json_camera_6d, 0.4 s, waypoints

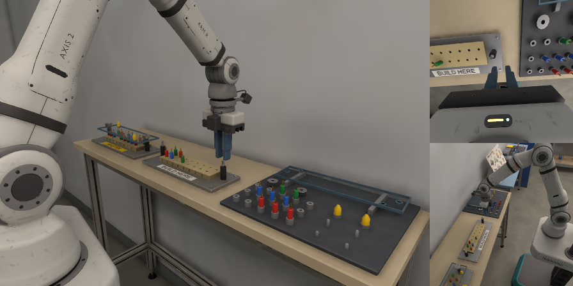R 22 31 828, 1 95 30, 72 20 -67, 18. Base. Camera 373, -1 -96 -29
{"arm": {"position": [0.022, 0.031, 0.828], "rotation": [0.697, -0.225, 0.681, 0.717, 0.203, -0.667], "gripper": 0.018}, "base": [0.000, 0.000, 0.000]}

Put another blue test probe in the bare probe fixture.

{"arm": {"position": [0.107, 0.067, 0.745], "rotation": [0.701, -0.218, 0.679, 0.713, 0.196, -0.673], "gripper": 0.018}, "base": [0.000, 0.000, 0.000]}
